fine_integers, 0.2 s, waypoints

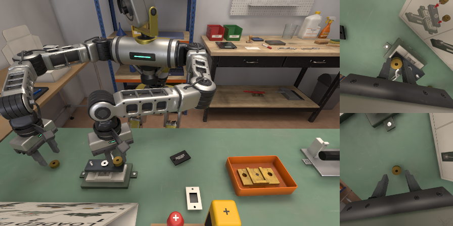R 529 -215 918, 0 0 -100, 100 -2 0, 46. L 517 35 945, 0 0 -100, 61 -79 0, 28. Base. Camera 811 259 1384, -78 -15 -60, -19 98 0
52850,-21472,91777,-22416,-21990,13,4581,51650,3513,94517,29724,10120,-16,2825,0,0,0

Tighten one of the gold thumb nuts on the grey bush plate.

52850,-21470,91775,-22413,-21990,14,4581,51676,3507,94547,31303,2497,-22,0,-1,-1,0
